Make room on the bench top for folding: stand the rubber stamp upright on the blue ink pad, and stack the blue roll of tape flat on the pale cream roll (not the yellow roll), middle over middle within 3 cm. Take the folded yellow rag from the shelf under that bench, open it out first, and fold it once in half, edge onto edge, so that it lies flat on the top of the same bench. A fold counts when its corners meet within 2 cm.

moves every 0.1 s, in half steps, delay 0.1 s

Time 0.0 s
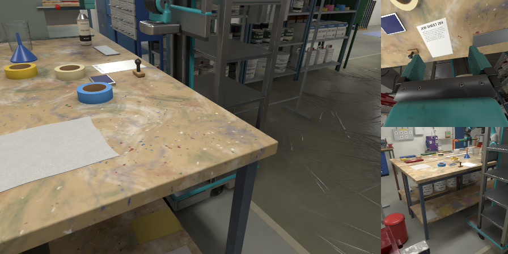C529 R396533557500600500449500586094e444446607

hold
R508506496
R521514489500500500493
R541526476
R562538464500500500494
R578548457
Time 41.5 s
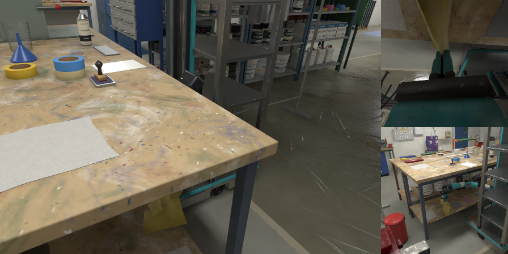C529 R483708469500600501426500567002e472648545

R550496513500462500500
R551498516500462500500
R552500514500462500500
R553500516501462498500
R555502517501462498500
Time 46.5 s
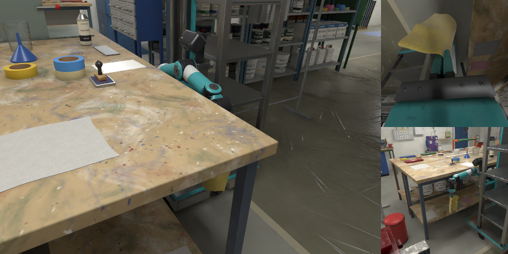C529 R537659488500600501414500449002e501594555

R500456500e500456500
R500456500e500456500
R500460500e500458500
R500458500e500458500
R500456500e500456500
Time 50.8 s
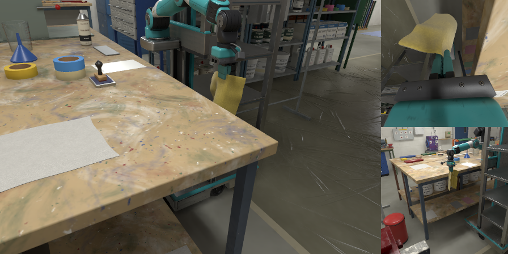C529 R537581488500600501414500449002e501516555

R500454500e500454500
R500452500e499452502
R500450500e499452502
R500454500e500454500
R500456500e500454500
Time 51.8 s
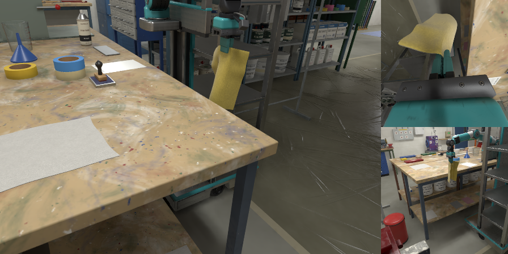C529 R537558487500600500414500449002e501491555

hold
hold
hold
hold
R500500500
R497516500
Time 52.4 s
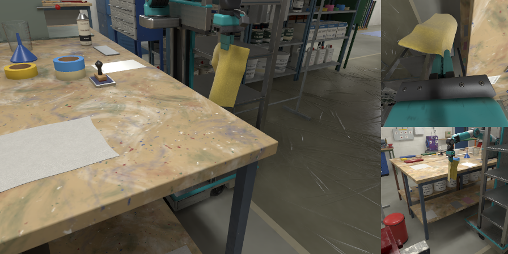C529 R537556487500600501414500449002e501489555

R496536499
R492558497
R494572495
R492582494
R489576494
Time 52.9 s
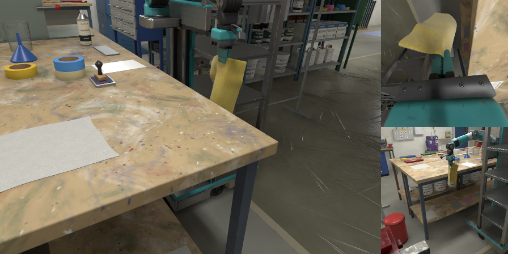C529 R535572487500600501414500449002e502497552

R479570494
R467562490
R448544488
R434524487
R428508485
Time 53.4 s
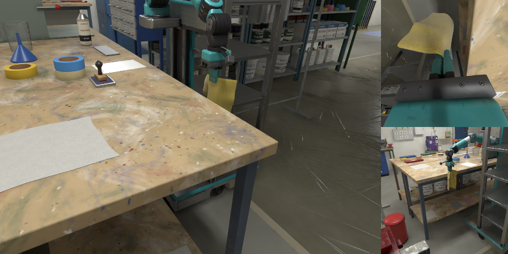C529 R526585484500600501414500449002e499503549

R427506484
R425504486
R427502484
R427502484
R428504483497500500500
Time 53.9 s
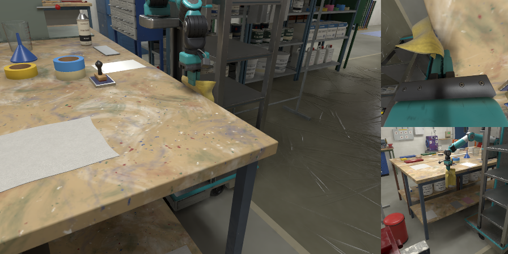C529 R507587480500600501414500449002e488499546

R427504480
R426504479497498500500
R427504480497498500500
R429504478496500502500
R430504477496500502500
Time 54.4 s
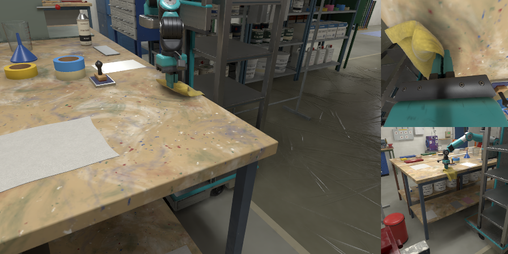C529 R486588475500600498414499449002e476500543

R427504477496500502500
R426504479496500499500
R429504478496500499500
R426504479
R429504478497500500500
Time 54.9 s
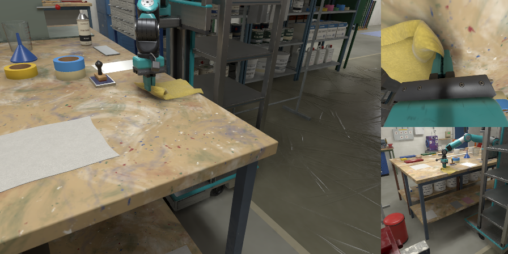C529 R469589469500600495414497449002e467503542

R427504477494500501500
R430504479
R441502482
R457504487497500500538
R478502493
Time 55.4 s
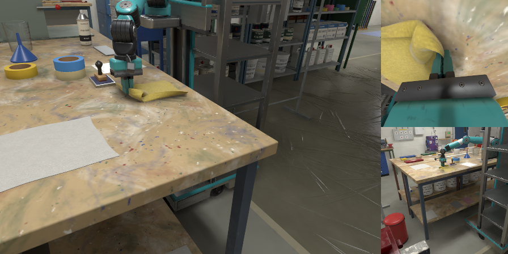C529 R451590464500600492414496449004e457510540

hold
R501500498
hold
hold
hold
R498484499
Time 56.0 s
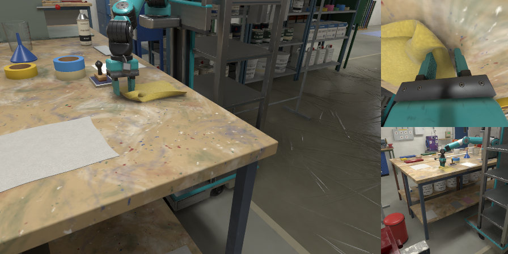C529 R449590464500600491414495449040e456512540

R498466499500500500503
R503446502500502500500
R516438509503508500511
R541442522506518499500
R567456534506528499512
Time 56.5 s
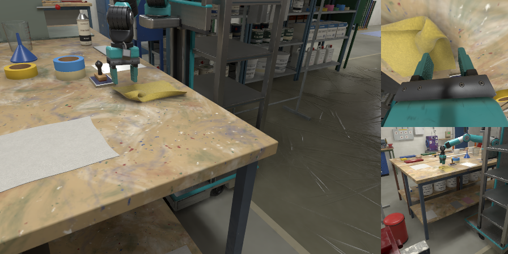C529 R451579465500600492412496452054e456504542

R583464543507534498500
R584464544507536498509
R577470541507534498500
R572472537507530498504
R554480528506522499500
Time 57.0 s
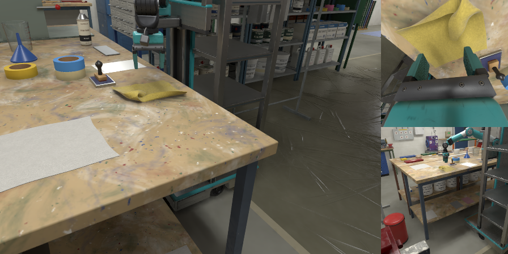C529 R472570475500600498402499481079e467487546

R534486518503514500500
R516494509
R508498503501502498500
hold
hold
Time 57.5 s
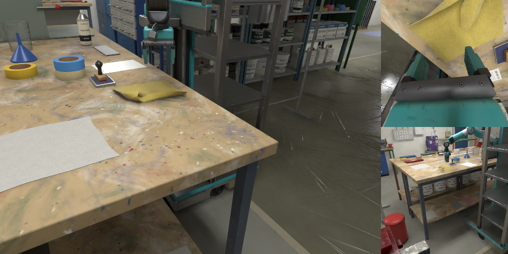C529 R479567479500600500400500490079e471483549

R500506500500510500500
R500514500500524500500
R499524502500542500500
R499532502500554500500
R499534502500560500500
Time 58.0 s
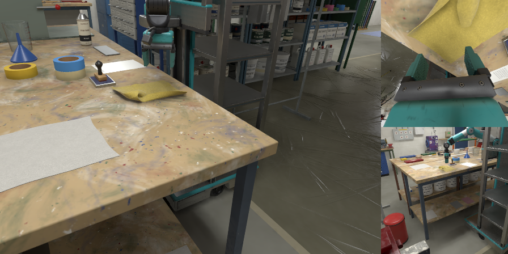C529 R479572479500600500401500517079e471485548

R500536500500562500500
R499536502500562500500
R499536502500562500500
R499536502500562500500
R500538500500560500500
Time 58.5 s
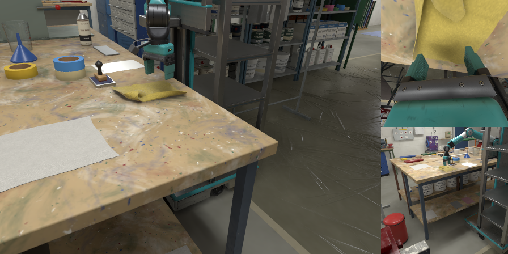C529 R478580479500600500422500563079e471489546

R500542500500548500500
R500546500500530500500
R500542500500516500500
R499530502
R500516500
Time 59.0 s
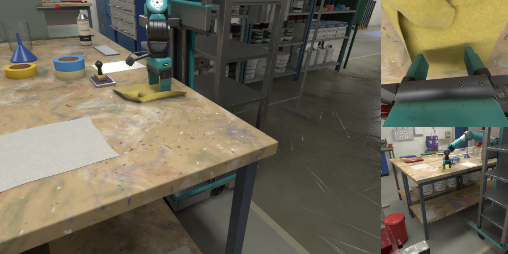C529 R478591479500600500446500584079e472497543

hold
R500500500
hold
R500500500
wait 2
R500502500
R500506500
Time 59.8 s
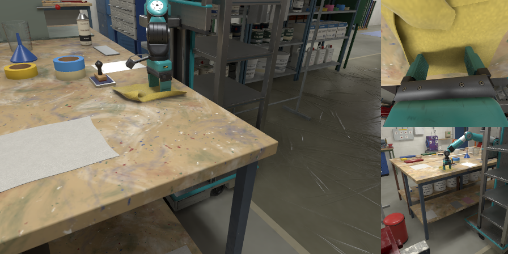C529 R478593479500600500446500584079e472498543

R500508500
R501508498500498500500
R507506490500484500500
R513508480500470500500
R517508475500464500500
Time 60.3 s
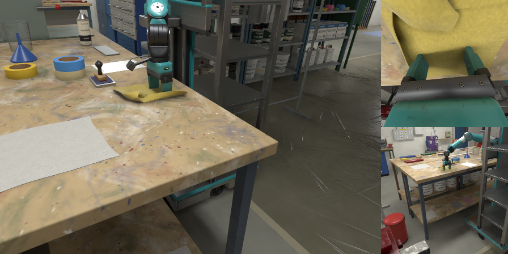C529 R479594478500600500439500580079e472500543

R515508477500460500500
R511508486500450500500
R504508495500440500500
R500508500500434500500
R499506502500432500500
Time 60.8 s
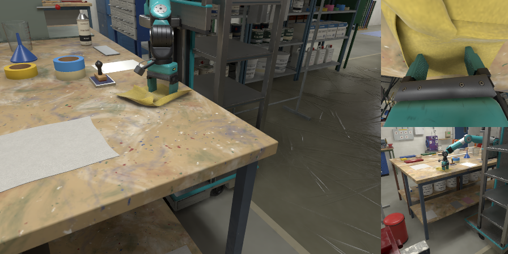C529 R482594474500600500411500546079e473506541

R499506502500432500500
R499506502500434500500
R499506502500432500500
R499506502500432500500
R500506500502432501500
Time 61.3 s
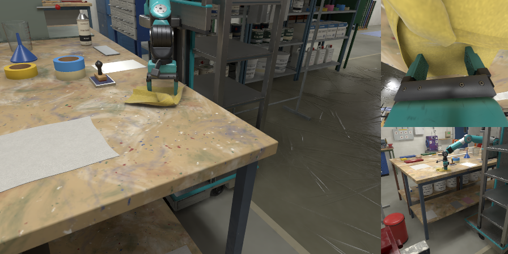C529 R482594474500600499401500488079e473506541

R500506500502434501500
R500506503500434500500
R498508503500434500500
R499506502500432500500
R499506502500432500500
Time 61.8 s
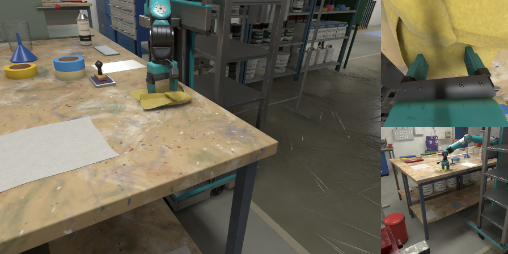C529 R482594474500600500424500435079e473506541

R499506502500432500500
R499506502500434500500
R500506500500432500500
R500506500500434500500
R499506502500432500500
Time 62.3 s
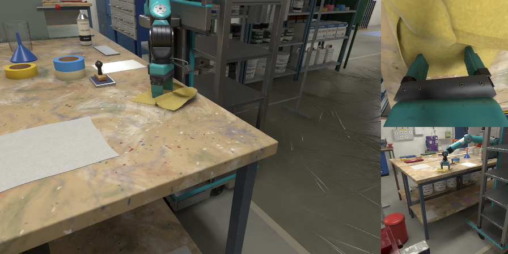C529 R482594473500600500474500403079e473506541

R502508504500434500500
R515508519500442500500
R532506537500452500500
R539506548500458500500
R541506549500458500500
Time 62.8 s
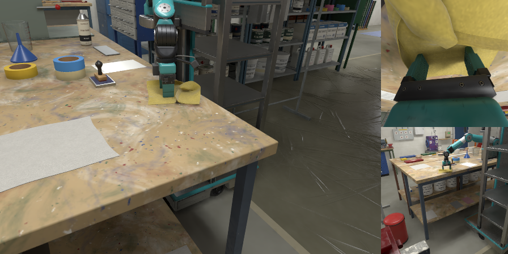C529 R487594479500600500528500404079e476500543

R542506550500458500500
R542506547500462500500
R535506539500476500500
R525506527
R513506515501498498500
